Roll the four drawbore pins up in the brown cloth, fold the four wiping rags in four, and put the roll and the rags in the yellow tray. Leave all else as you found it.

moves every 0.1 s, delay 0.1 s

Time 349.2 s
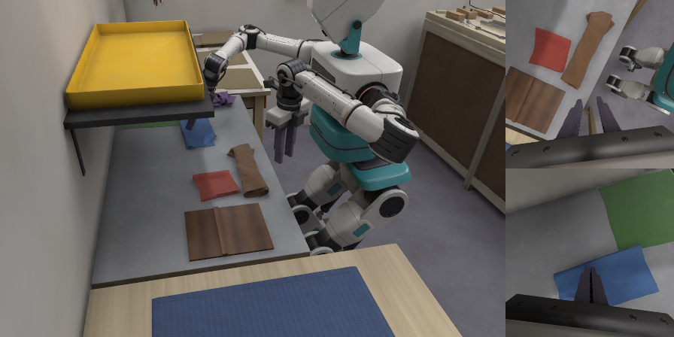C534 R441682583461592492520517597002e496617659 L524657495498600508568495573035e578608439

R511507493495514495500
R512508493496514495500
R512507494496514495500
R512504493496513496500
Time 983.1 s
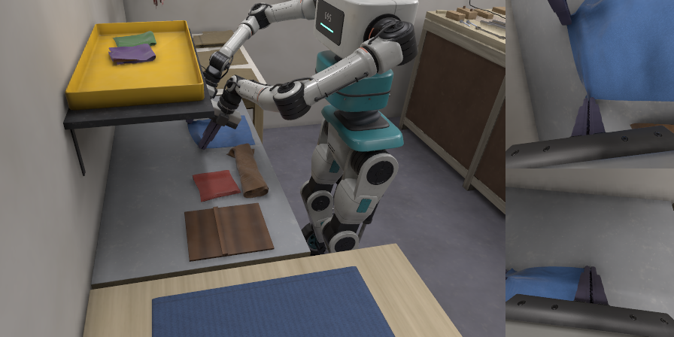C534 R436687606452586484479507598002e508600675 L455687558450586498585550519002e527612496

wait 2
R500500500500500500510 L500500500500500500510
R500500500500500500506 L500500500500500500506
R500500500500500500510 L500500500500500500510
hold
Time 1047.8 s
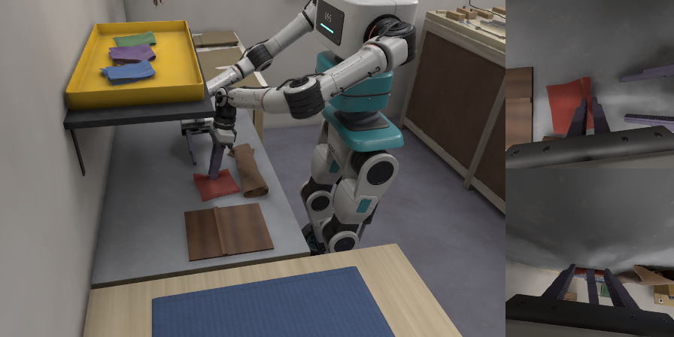C534 R463685532524547415596500528070e507626625 L469688514479596483469510595013e532600473

L501502497
L501502497
hold
hold
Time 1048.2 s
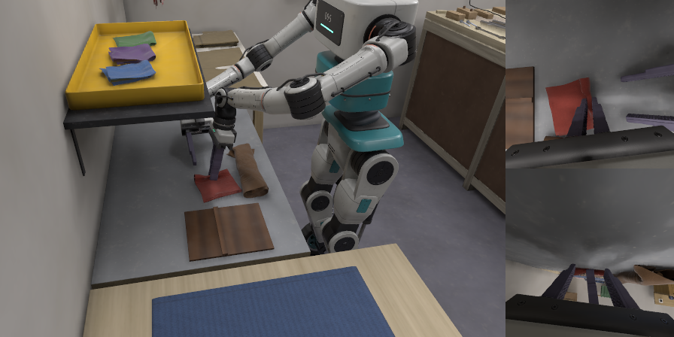C534 R463685531524547415596500528070e507626625 L469688513480596483469510595012e532600472

hold
R500500498 L501500498500499500500
R501501496 L501498498501499500500
R502501494 L500495498502500501500
R503501492 L500493499503500501500
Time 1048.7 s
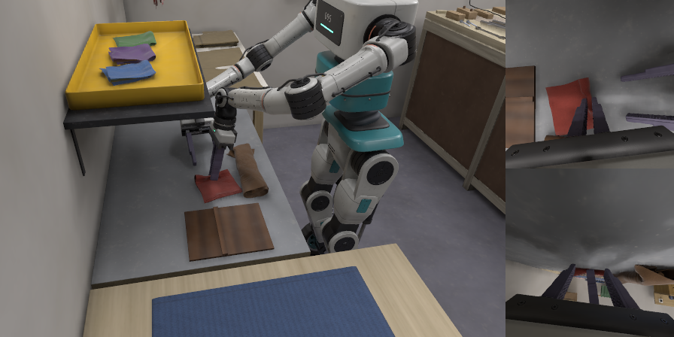C534 R463685531524547415596500528070e507626624 L469688512480597483469510594012e533600472

R504501489 L500492499503500501500
R504501488 L500492498503500501500
R503501487 L501492498504500501500
R504501486 L501493498504500501500
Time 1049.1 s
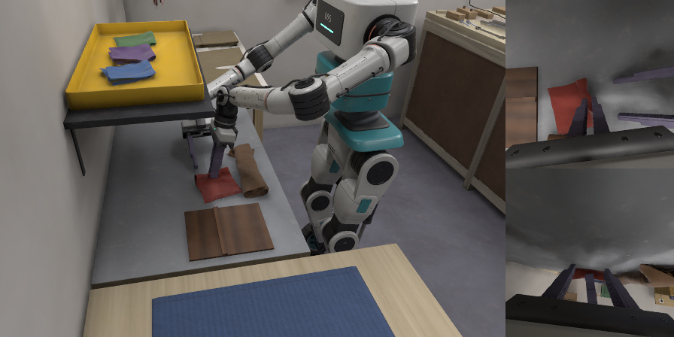C534 R465686526524547415596500528070e507626621 L469685511478597488469505595012e535598468

R503501488 L500495498503500501500e504494493
R502501491 L500496499502500501500
R501500496
hold
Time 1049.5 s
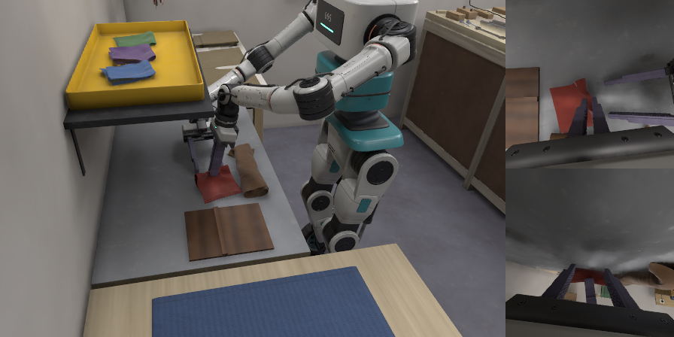C534 R466686522525547415596500528070e507625617 L470682511477597492469501595012e537596465

R500500500 L500500500
hold
hold
R501500497
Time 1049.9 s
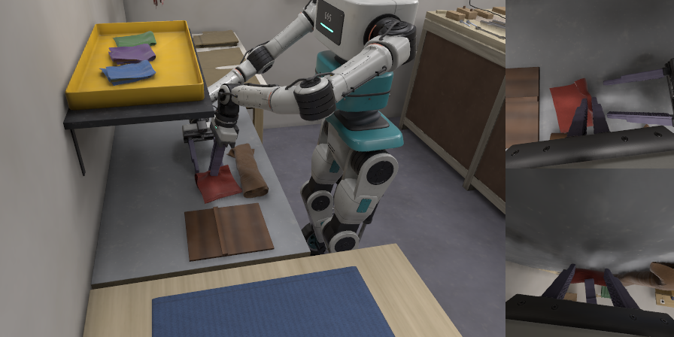C534 R466686521524547415596500528070e508626617 L470682511476597492469500595012e537596465

R502500494500499500500
R502500491501498500500
R502500490501498500500
R504500489501497500500
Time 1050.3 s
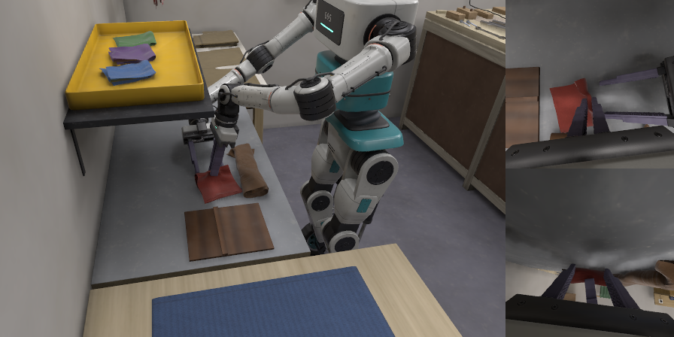C534 R467686519526547416596500529070e507624613 L470682511476597492469500595012e537596465

R504500489501497500500
R502500491
R503500494e500484473
R502500498500499500500e501487480
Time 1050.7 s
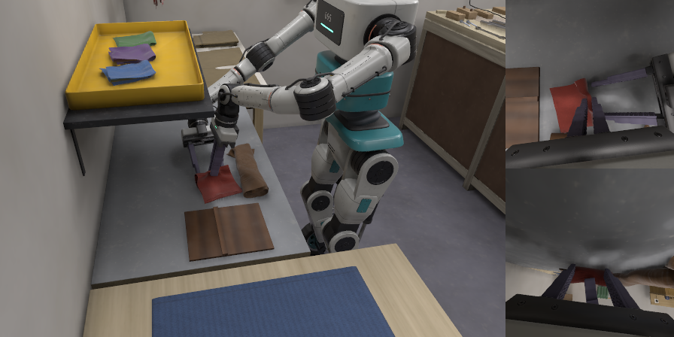C534 R468686514529548417595499532070e507618602 L470682511476597492469500595012e537596465

Re501495493
hold
hold
hold
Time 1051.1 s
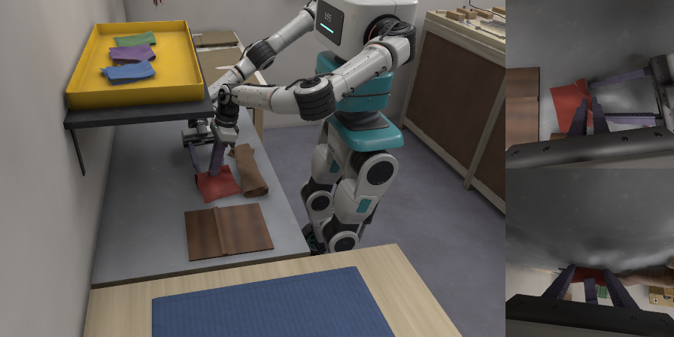C534 R469686514529548417594500533070e507615597 L470682511476597492469500595012e537597465

hold
L501500498500499500510
L501500496500499500514
L501501496500499500500
L501502497500499500518
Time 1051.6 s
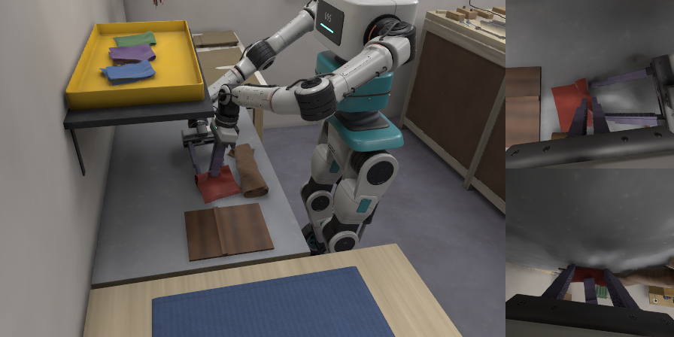C534 R469686513529548417594500533070e507615598 L470682510476597492468500595016e537597464

L501503498500499500500
L501504499500499500504
L501506499499499499500
L501507499499499499500
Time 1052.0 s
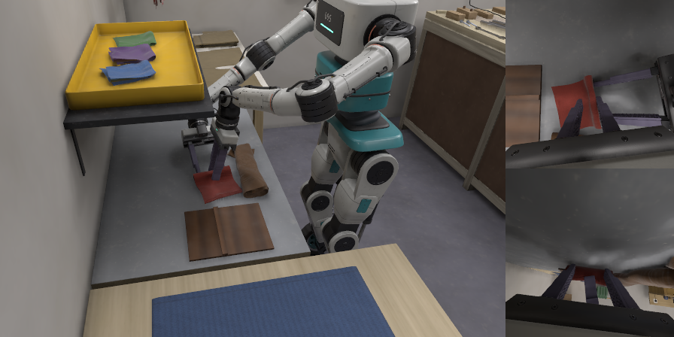C534 R469686514529548417594500533070e507616598 L470683509477597492466500594034e538597464

L501507500499499500500
L500507500499499500500
L500507500499498500500
L500506501499498500500
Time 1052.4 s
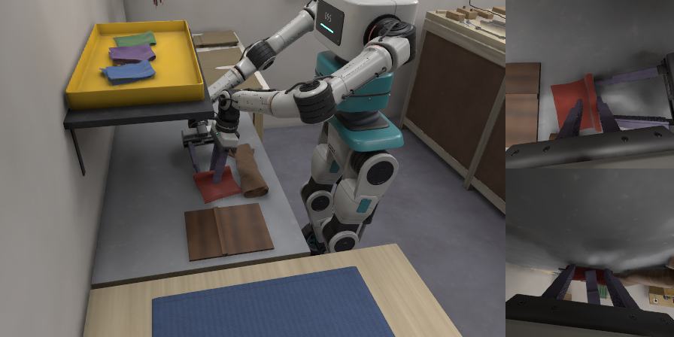C534 R469686514529548417594500533070e507616598 L471687509478597490465502594034e537599465

L500504501
hold
hold
hold
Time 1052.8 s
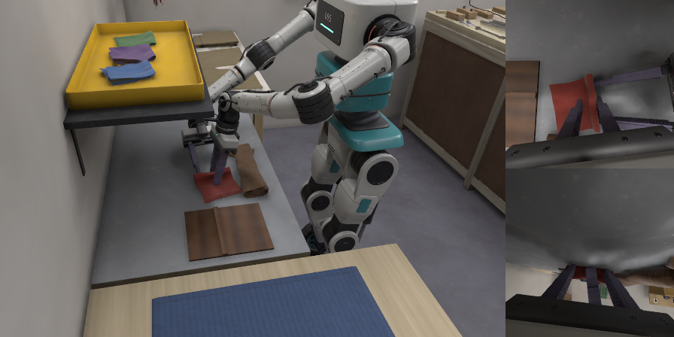C534 R469686514529548417594500533070e507616598 L471688509478597489463503593034e537600466

L500500501500500500490
L499500502500500500490
L498500503500500500490
L498500503500500500490
L499500502500500500490
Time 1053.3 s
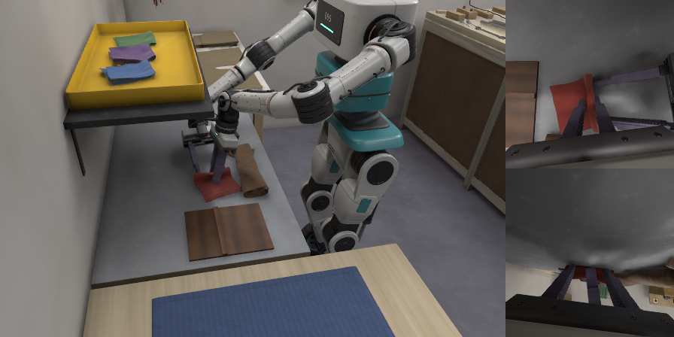C534 R469686514529548417594500533070e507616598 L470688510478597488463503593024e536600467

L499500502500500500490
L499500502501500500490
L500501501501500500493
L500501500501500500493
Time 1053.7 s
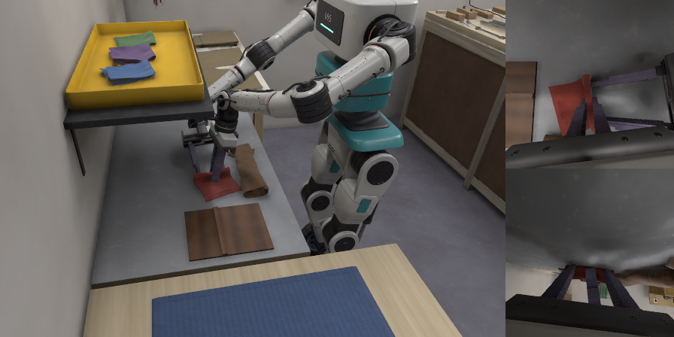C534 R469686514529548417594500533070e507616598 L470688511478597489463502593014e536600468

L500501501501500501494
L500501501501500500494
L500501500500501500494
hold
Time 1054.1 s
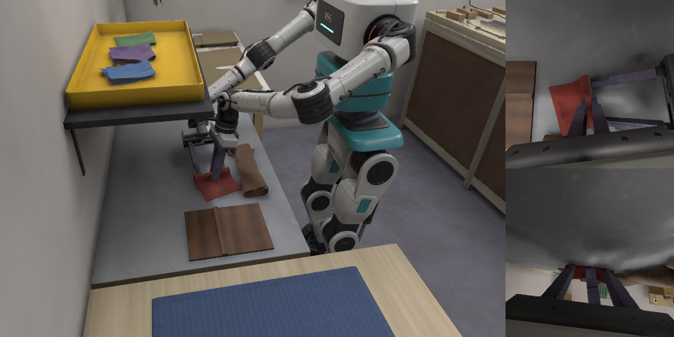C534 R469686514529548417594500533070e507616598 L470688511478597490463501593012e536600467

L500501500500500500500
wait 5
L501501499500500500510
L501501497
L501501497
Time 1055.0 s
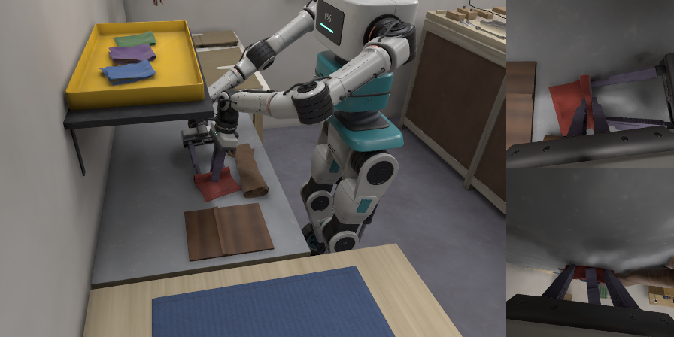C534 R469686514529548417594500533070e507616598 L470688510477597490464501593012e536600467

L502501497500500500515
hold
L500501498
hold
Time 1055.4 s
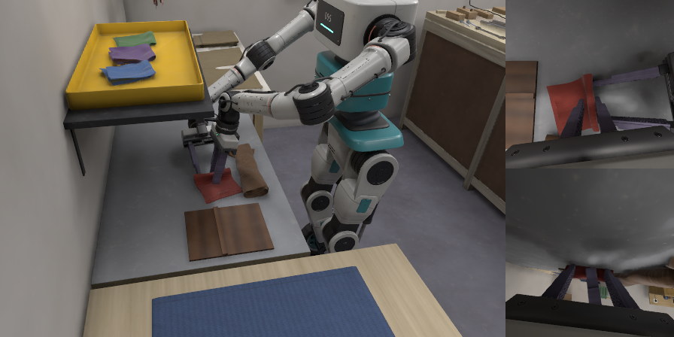C534 R469686514529548417594500533070e507616598 L470688510477597490464501593027e537600466

L500500499
L500500499498500499500
L500499498495500498500
L500497499494500498500
L500495500495500498500
